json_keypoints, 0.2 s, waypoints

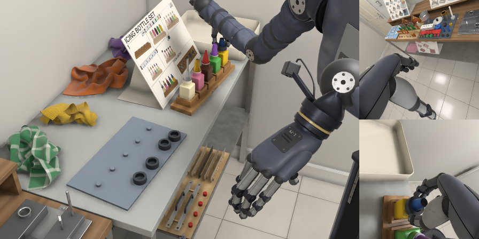R 4 -759 129, 0 0 -100, -100 -7 0, 37, tips 15 18 125, 24 70 126, 7 70 126, -10 43 56, -22 42 51. L 498 201 437, 0 0 -100, -100 0 0, 96, tips 15 12 123, 21 -106 124, 4 -106 125, -13 -107 122, -28 -104 102. Camera 856 610 997, -34 -71 -62, -90 44 0
{"right": {"points": [4.5, -759.3, 249.2, 32.6, -756.8, 129.1, -24.2, -760.8, 129.3], "thumb": [15.2, 17.9, 124.5], "index": [23.9, 70.0, 126.0], "middle": [6.5, 69.7, 125.5], "ring": [-9.9, 43.1, 56.3], "little": [-21.6, 41.6, 50.6]}, "left": {"points": [498.3, 201.0, 556.7, 440.3, 201.1, 436.7, 556.3, 201.1, 436.7], "thumb": [15.1, 12.0, 123.1], "index": [21.1, -105.7, 124.2], "middle": [4.0, -106.2, 125.3], "ring": [-12.5, -106.9, 121.5], "little": [-28.1, -104.4, 102.2]}}

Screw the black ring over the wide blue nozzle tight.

{"right": {"points": [5.7, -759.5, 251.6, 35.8, -755.8, 131.5, -25.2, -762.2, 131.7], "thumb": [15.2, 15.5, 124.5], "index": [23.9, 73.6, 125.9], "middle": [6.6, 73.3, 125.5], "ring": [-10.2, 42.5, 56.2], "little": [-21.2, 41.6, 50.5]}, "left": {"points": [498.1, 201.3, 556.7, 440.1, 201.2, 436.8, 556.1, 201.4, 436.7]}}
